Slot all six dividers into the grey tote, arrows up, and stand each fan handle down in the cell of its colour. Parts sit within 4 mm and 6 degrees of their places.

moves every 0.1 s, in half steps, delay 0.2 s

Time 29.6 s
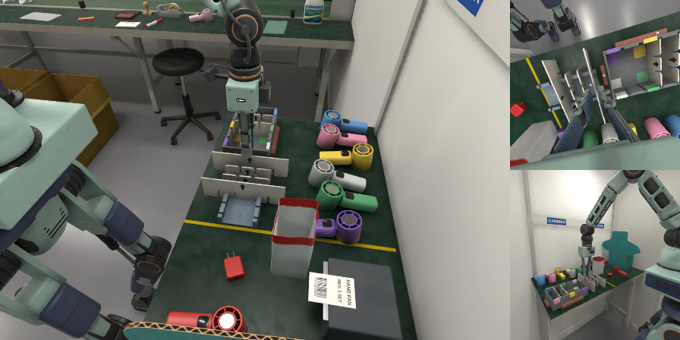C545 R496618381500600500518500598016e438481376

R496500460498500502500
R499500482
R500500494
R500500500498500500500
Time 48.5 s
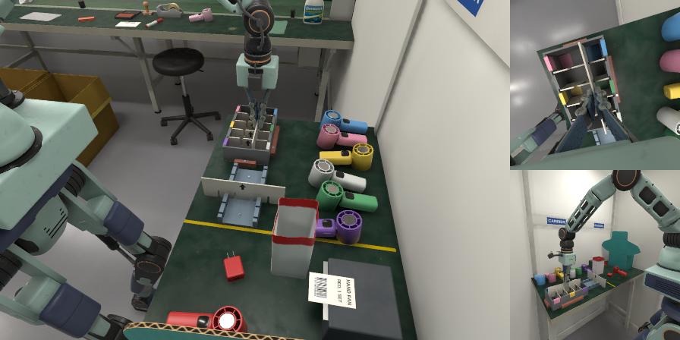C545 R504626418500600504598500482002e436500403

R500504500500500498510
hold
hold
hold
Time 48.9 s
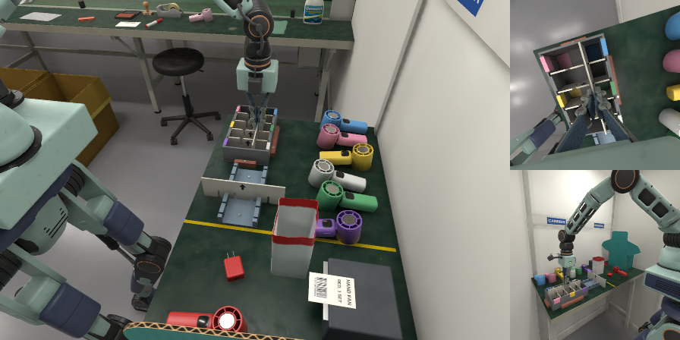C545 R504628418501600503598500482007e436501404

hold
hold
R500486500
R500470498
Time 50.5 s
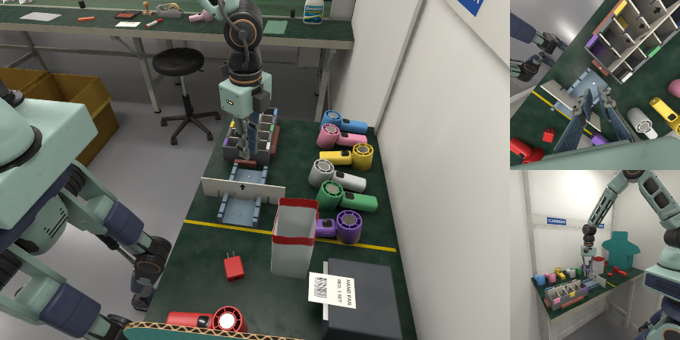C545 R496618374500600501554499584016e438480372

R489502441498452502500
R494500464500470502500
R499500484498486500500
R500500496498496500500
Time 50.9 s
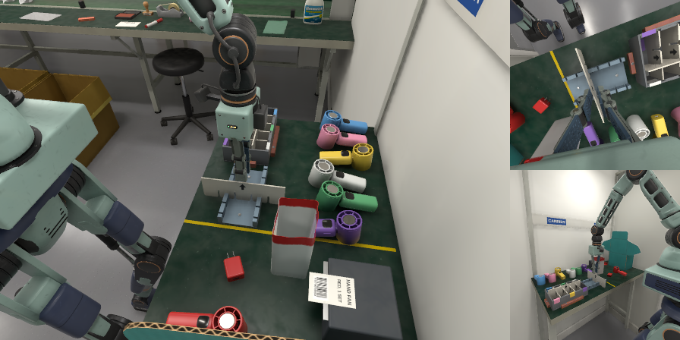C545 R494618361499600501520500598016e439478362

hold
hold
R500510502
R500522502
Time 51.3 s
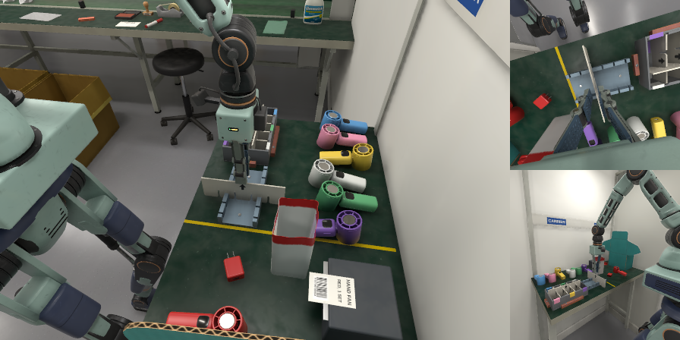C545 R494618360499600500518500598016e439478362

R500532500
R500538500
R500532500
R500524500500500500484
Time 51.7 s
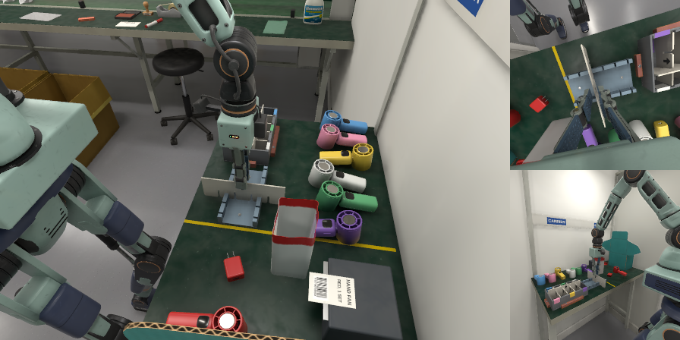C545 R494623360499600500518501598016e442480362

hold
hold
hold
hold
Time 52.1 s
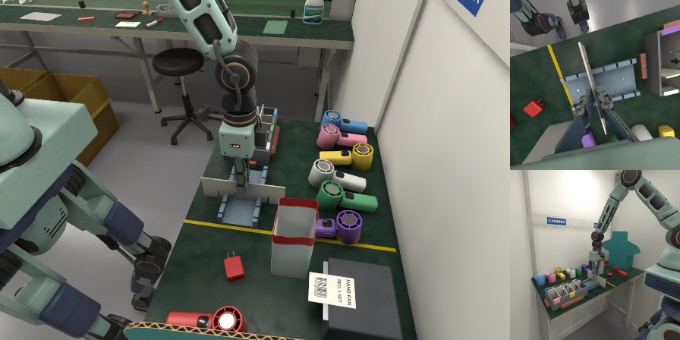C545 R494627360499600500518501598002e445483363

hold
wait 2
R500486500
R500472500
R500450500
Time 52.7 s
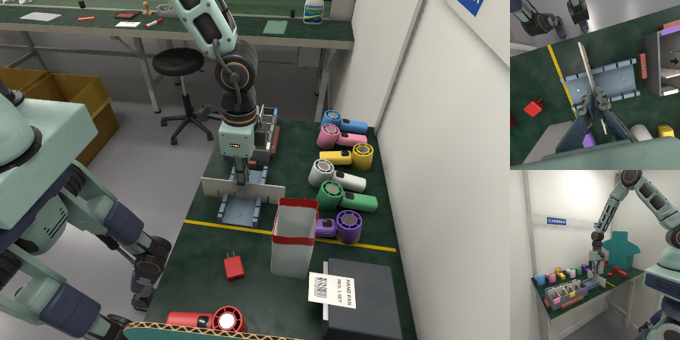C545 R493627360499600500518501598002e445482363

R500434500500502500500
R500426508500506500500
R499432520500514500500
R500454542500532500500
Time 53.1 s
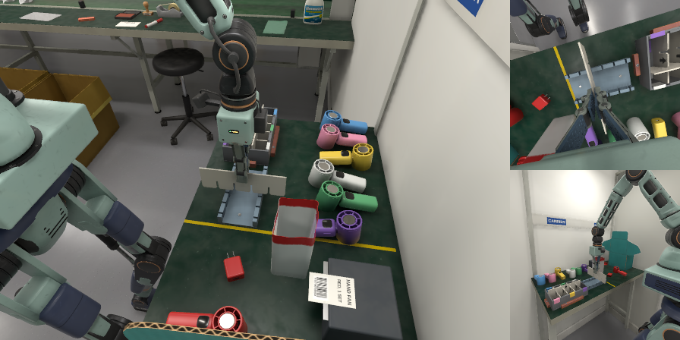C545 R494617360500600500519500598002e439477362

R501480564500548500500
R502496584500564500500
R501500598500574502500e489516568
R501500606502580500500e487520573
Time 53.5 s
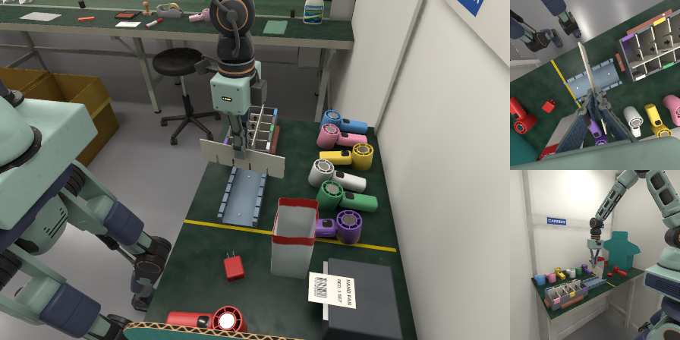C545 R494607371500600500545500589002e431474369

R501500606502580500500
R501500604500580500500
R501502602500580500500
R499502600500576498500
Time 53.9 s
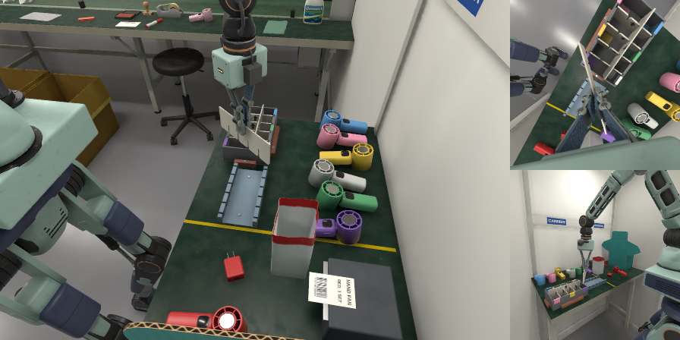C545 R494607394499600500587500549002e428479385

R500502594502572498500
R501510574502558500500
R502520550500540500500
R501526528500524500500
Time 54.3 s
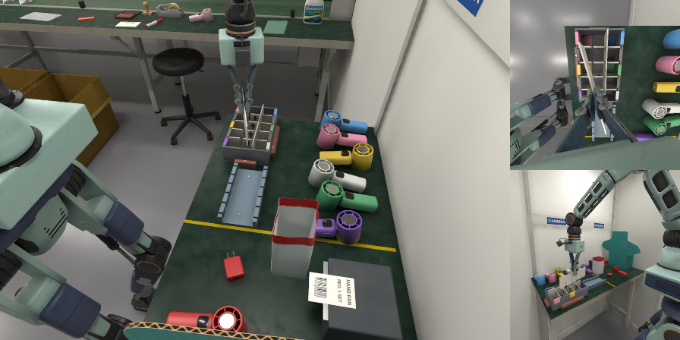C545 R495607415500600500600500497002e425486397

R499526512
hold
R502504498
hold
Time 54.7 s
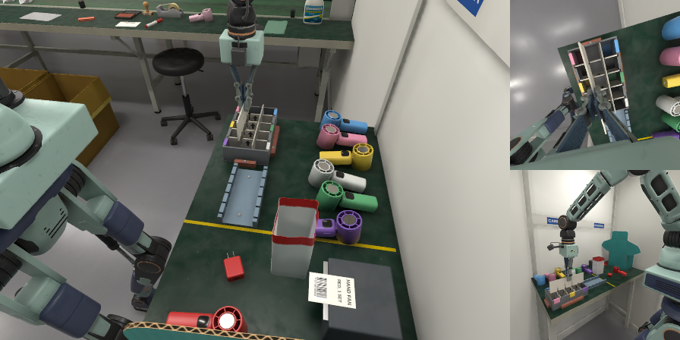C545 R495612420500600500598500482002e426490401

hold
R498506500502500500500
R498510498
R500514498502500498500
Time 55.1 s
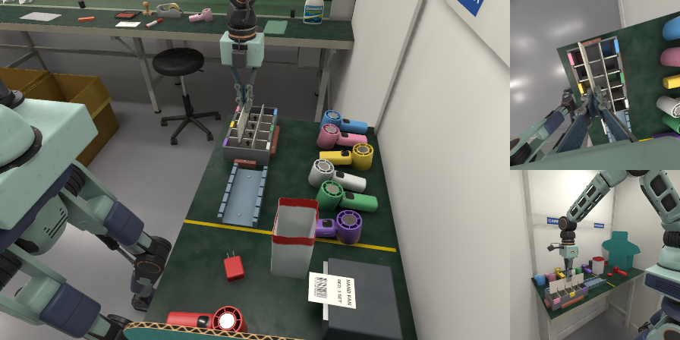C545 R495613420500600500598500482002e426490401

R500516500
R500516500
R500518500
R500528500
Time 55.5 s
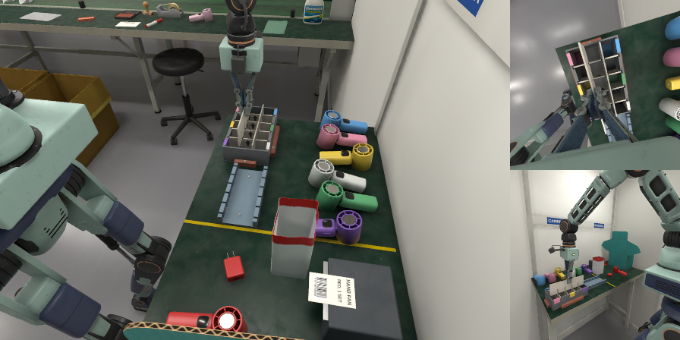C545 R495616420501600501598499482002e427490401

R500536500
R500538500
R500536502
R500528502
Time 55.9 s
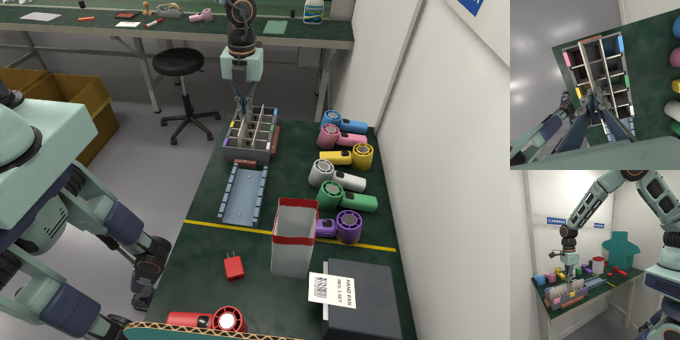C545 R495623420501600501598500482002e430494403

R500518500
hold
R500502500500500500510
hold
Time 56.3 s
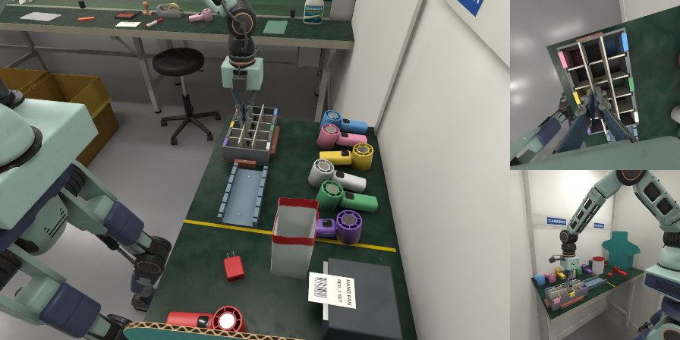C545 R495627420501600501598499482002e431496404

hold
hold
hold
hold
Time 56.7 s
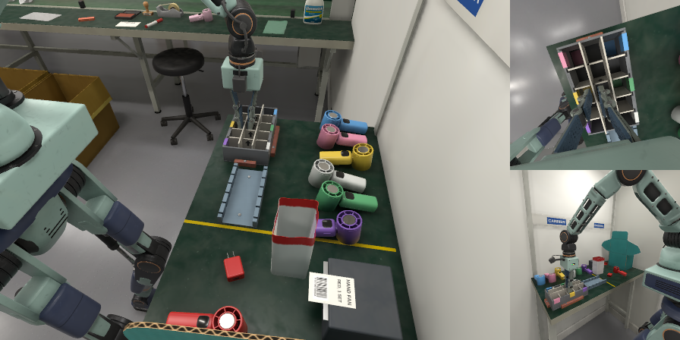C545 R495628420501600501598499482016e431496404

R500484500
R502468500500498500540
R512448501502484498540
R528440503502466496540
R550448504502442492537
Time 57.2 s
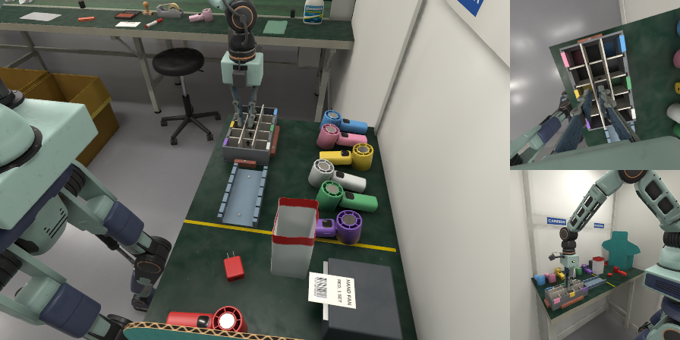C545 R496621420501600502599499487025e430493402

R568466507503424488500
R586480508503414484500
R596488506503412480500
R604498509501410478500
